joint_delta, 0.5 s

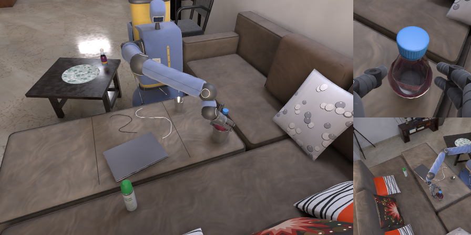R joints 109 6 -114 50 -65 68 119, 926 125 146, -33 59 -74, 87 49 -1, 92, tips 0 -58 177, 15 56 178, -15 56 178. Torso joints 103. Camera 1680 -454 1018, -68 26 -68, 35 94 1

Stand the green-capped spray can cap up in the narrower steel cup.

R572494367467510626449501t500500500i500500500m500500500
